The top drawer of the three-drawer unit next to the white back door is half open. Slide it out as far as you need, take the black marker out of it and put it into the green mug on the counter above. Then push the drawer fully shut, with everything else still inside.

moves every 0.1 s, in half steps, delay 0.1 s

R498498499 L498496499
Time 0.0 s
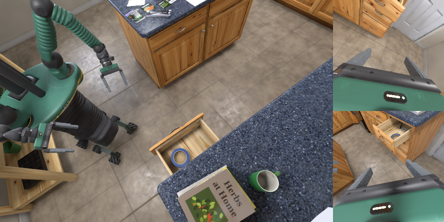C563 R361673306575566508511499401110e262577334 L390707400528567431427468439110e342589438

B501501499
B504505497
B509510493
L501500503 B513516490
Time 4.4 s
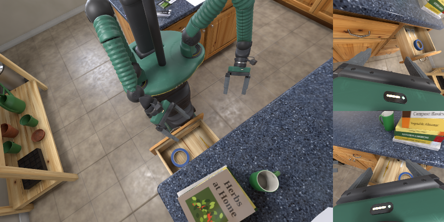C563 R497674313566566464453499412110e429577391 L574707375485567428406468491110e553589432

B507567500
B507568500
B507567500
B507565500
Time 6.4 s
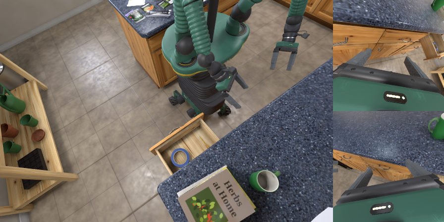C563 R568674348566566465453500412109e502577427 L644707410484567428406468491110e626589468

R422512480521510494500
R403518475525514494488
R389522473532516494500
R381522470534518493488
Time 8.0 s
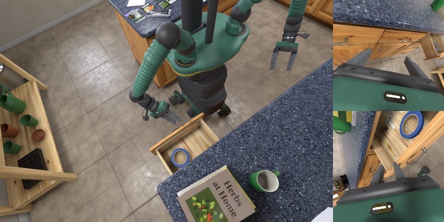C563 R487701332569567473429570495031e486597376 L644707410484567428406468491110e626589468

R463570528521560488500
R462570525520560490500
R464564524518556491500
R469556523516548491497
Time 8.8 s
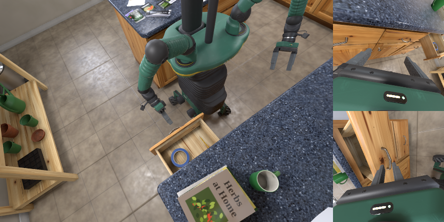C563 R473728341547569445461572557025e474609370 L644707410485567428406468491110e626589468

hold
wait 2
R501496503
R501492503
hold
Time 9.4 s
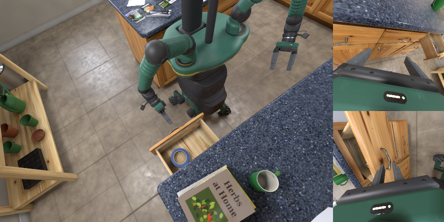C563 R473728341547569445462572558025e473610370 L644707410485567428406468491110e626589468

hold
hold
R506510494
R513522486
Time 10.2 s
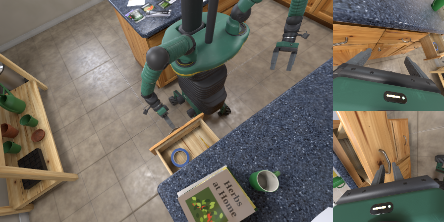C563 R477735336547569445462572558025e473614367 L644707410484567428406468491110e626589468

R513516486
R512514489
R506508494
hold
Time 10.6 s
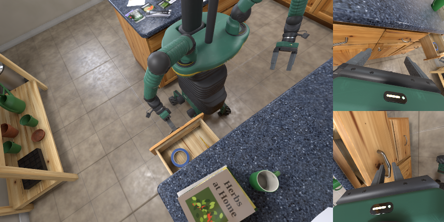C563 R480739333547569445462572558025e474618364 L644707410485567428406468491110e626589468

hold
R499496502500500500475
hold
hold
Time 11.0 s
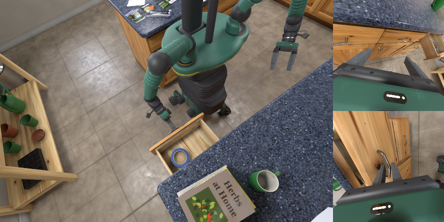C563 R480739333547569445462572558014e474618364 L644707410485567428406468491110e626589468

hold
R501494503
R494494511e503502497
R488494521e496502501
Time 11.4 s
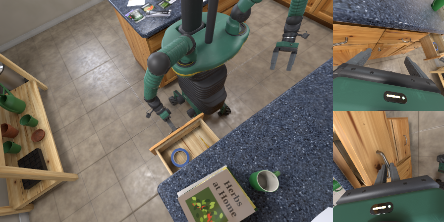C563 R480739333547569445463572559013e474619364 L644707410485567428406468491110e626589468

R476494538e483502507
R468494550
R459494564
R455494571
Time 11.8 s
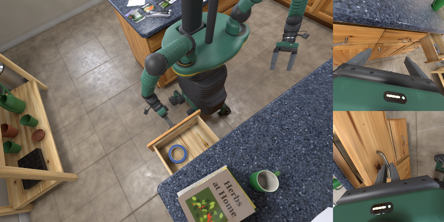C563 R475739340547569445463572559013e471620365 L644707409484567428406468491110e626589468

R451494576
R451494576
R451494574
R455494571e466514520
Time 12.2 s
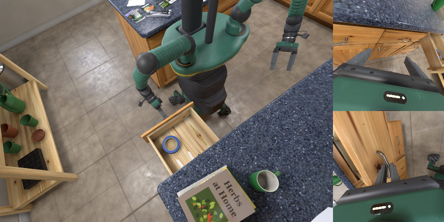C563 R465739355548569445464572559013e461622370 L644707409484567428406468491110e626589468

R462494561
R468494550
R477494537
R485494526
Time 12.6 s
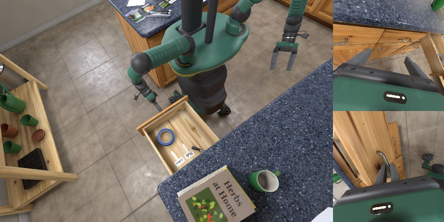C563 R457739367548568445464572559013e453626374 L644707409485567428406468491110e626589468

R490494516
hold
R499494504
hold
R499494502498498506512
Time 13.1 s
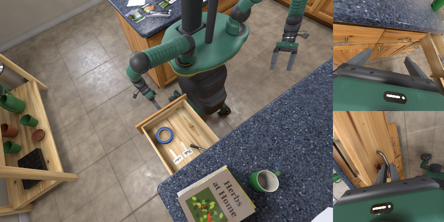C563 R456739369548569445464572559013e451627375 L644707410485567428406468491110e626589468

hold
hold
R501498503
R499496504
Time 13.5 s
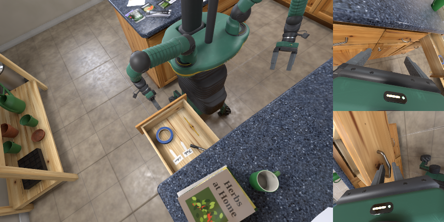C563 R455739369547569445462572558025e452626375 L644707410485567428406468491110e626589468

R491482514
R481464523499498502500
R483436519493486508500
R489410509488474517504
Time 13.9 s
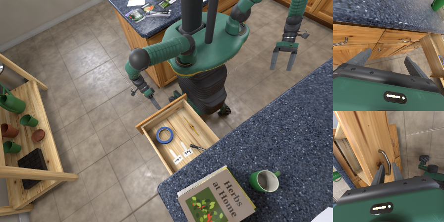C563 R453734372547570445460572557025e452623377 L644707410485567428406468491110e626589468

R499394496483464526500
R510392484480456529500e572410518
R523412470476452528500e569428515
R538438456475450525500
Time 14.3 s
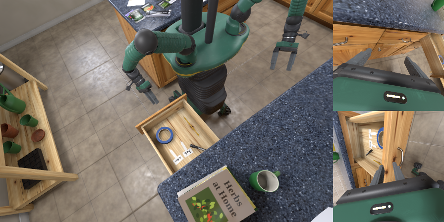C563 R453715371547572449437568537029e463606381 L644707410485567428406468491110e626589468

R551470443473448524500
R560494436473448523503
R564506431474448521500
R564508431474448521500
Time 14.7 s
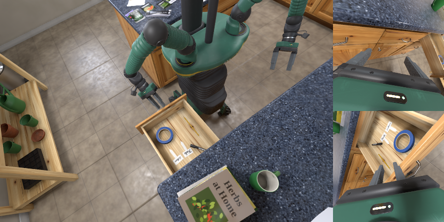C563 R465708358553572455417556492032e474597382 L644707410485567428406468491110e627589468

R564508431473450523500
R564508431473450523500
R563508433471450522500
R563508433471450522503
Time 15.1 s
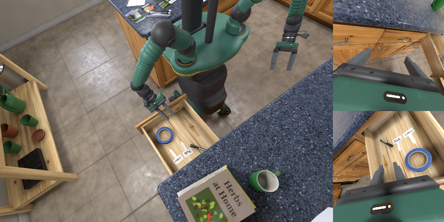C563 R478711342557573462421537451032e482597379 L644707410485567428406468491110e626589468

R564512431474450521500
R564520431474452521500e536520468
R558534435477458518500
R552546442483466513500
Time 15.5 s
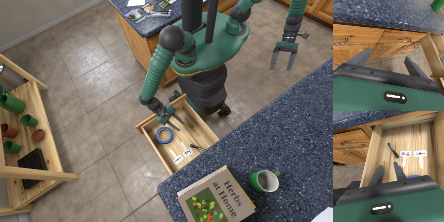C563 R492715327559575469442513420035e489599373 L644707410485567428406468491110e626589468

R543556447487474508500
R538560452487480506500
R536562457490482505500
R530560462492486504500
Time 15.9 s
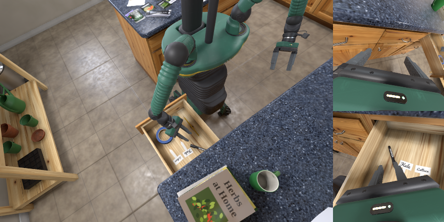C563 R502728316560576474459502409035e492609364 L644707410485567428406468491110e626589468

R523550470495490502500
R516536478495494502500
R508516490
R500502500498500499500
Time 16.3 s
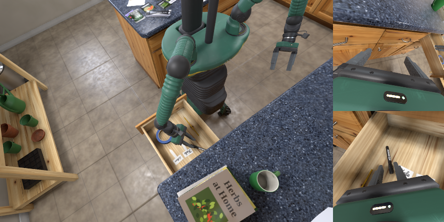C563 R507738309561576477466498406035e493619358 L644707410485567428406468491110e626589468

hold
R499496502500500500500
hold
hold
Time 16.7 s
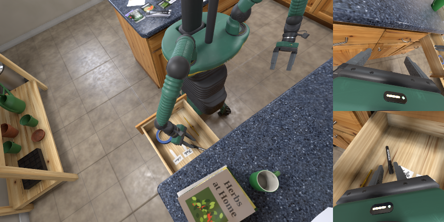C563 R507738309561576476466498406035e493620357 L644707410485567428406468491110e626589468

R505510498502502501497
R511522491502504501500
R513528492502504501500
R510526495502502501500
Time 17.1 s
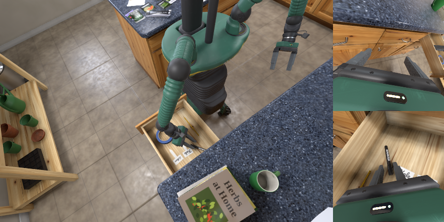C563 R508740308560576477465499406032e494622356 L644707410485567428406468491110e626589468

R507522498
R504518499
R502510501
hold
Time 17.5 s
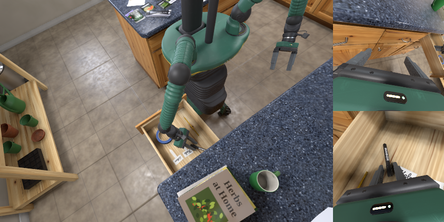C563 R510746307560577477464500407032e494626354 L644707410484567428406468491110e626589468

hold
R499496502500500500468
hold
hold
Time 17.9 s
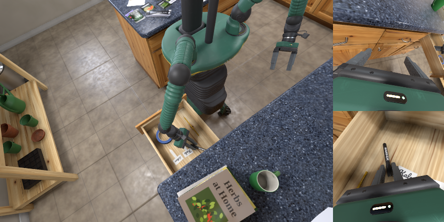C563 R510747307560577477464500407018e494627354 L644707410485567428406468491110e626589468

hold
R499494502
R499482502
R498468506
R494454511
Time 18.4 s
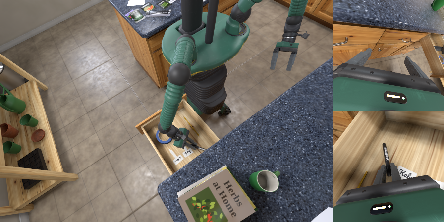C563 R510746307560577477464500407017e494626354 L644707410485567428406468491110e626589468

R490442516e511458518
R485430526500500500500
R480424533
R480428535
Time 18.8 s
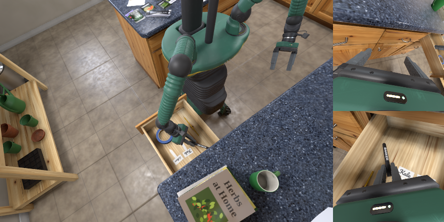C563 R508734310559577476463499407017e495616359 L644707410485567428406468491110e626589468

R480436533
R484450528
R487464519
R494480511
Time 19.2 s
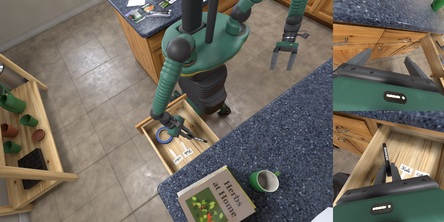C563 R503721317559577476463499407017e495606366 L644707410484567428406468491110e626589468

hold
hold
hold
hold
R509478505496494501500
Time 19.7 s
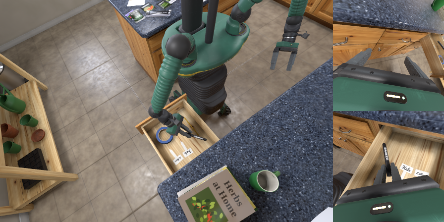C563 R503719318560577477464500407017e495604368 L644707410484567428406468491110e626589468

R520454511489488502500
R532430517484480505500
R543412521479474506500
R551398517474470508500
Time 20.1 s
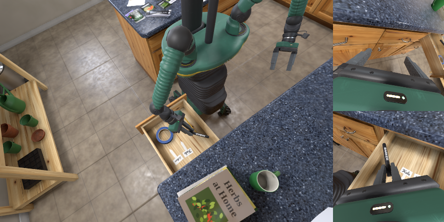C563 R505713319560576476469494405017e497598374 L644707409485567428406468491110e626589468

R557392511471468511500
R559392499467466516500
R561396483463464521500
R557406462459466526500
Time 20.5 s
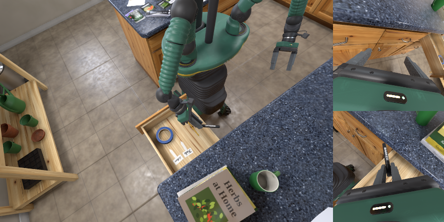C563 R518689321559576473495470405017e502584392 L644707410485567428406468491110e626589468

R555414449458470530500
R552418440455472531500
R552422435455474533500
R552424433454474535500
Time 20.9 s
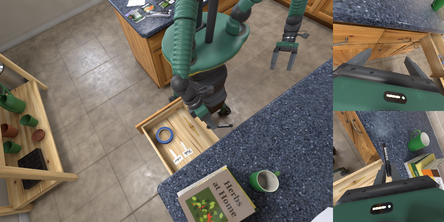C563 R530671311549578462526445421017e505580405 L644707410484567428406468491110e626589468

R554424434454474535500
R555430432456472536500
R556440430460472537500
R557454426463472540500
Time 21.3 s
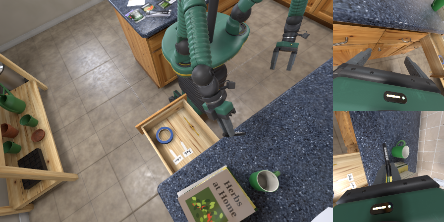C563 R542656297538575446556435449017e508579407 L644707410485567428406468491110e626589468

R559464425466472543500
R560476423471472547500
R559486421475472549500
R559494421476472551500
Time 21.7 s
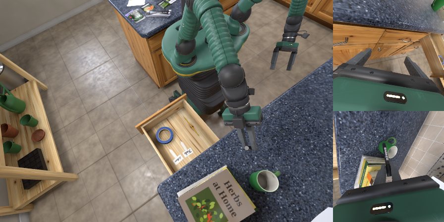C563 R555648281527571436583449479017e517583399 L644707410485567428406468491110e626589468

R557500420476472551500
R552502427479476548500
R545502435481480542500
R534502450485484533500
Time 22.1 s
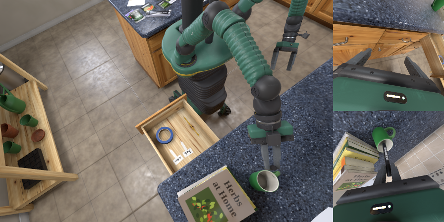C563 R568647264515569429598481503017e531594386 L644707410485567428406468491110e626589468

R520502465490488522500
R508500484494494511500
hold
hold
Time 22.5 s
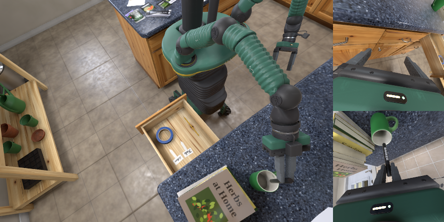C563 R574648256510565425599500513017e537602380 L644707410484567428406468491110e626589468

hold
hold
R496500499
R494500500
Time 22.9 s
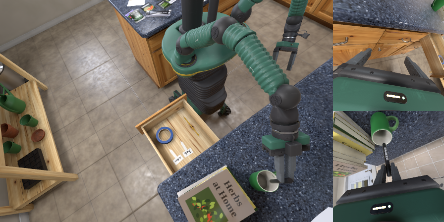C563 R574648256510565425599500513017e537602380 L644707410484567428406468491110e626589468

hold
R495498502499500502500
R497496501
R499496502500500500500
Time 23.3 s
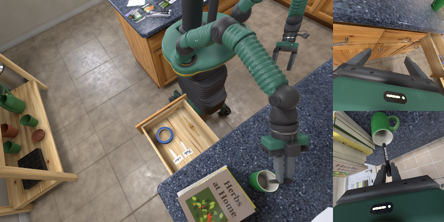C563 R573648256510565425599500513017e537602380 L644707410484567428406468491110e626589468

R497504501
R496522505
R496540505
R498556506
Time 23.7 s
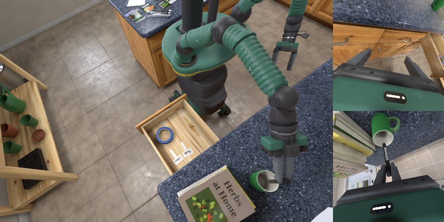C563 R573650256510565425599500513017e537602380 L644707410484567428406468491110e626589468

R497568503
R497568503
R497562503
R497546503
